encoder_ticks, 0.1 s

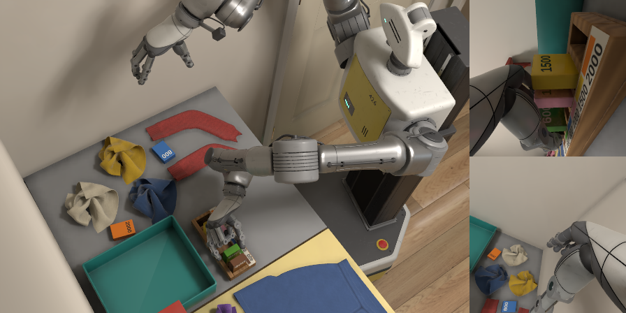R joints 154 40 -132 82 132 -56 48, 677 -82 484, 0 0 -100, 100 0 0, 104, tips 9 -10 133, 25 112 135, 7 113 135, -11 113 131. L joints 111 24 -128 94 -112 98 -88, 608 231 54, -6 84 -54, -94 -23 -24, 40, tips 12 -12 134, 16 -89 135, 7 -47 80, -11 -43 71. Torso joints 580. Base. Camera 873 760 1504, -22 -47 -85, -94 34 6
3799,2499,546,2977,3555,1407,2597,104,9,-10,133,25,112,135,7,113,135,-11,113,131,3306,2318,590,3123,772,3158,1047,40,12,-12,134,16,-89,135,7,-47,80,-11,-43,71,580,0,0,2048

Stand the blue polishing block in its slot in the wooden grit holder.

3799,2499,546,2978,3555,1408,2598,104,9,-10,133,25,112,135,7,113,135,-11,113,131,3313,2325,593,3129,773,3156,1048,39,12,-12,134,16,-89,135,7,-47,79,-11,-43,70,581,0,0,2048
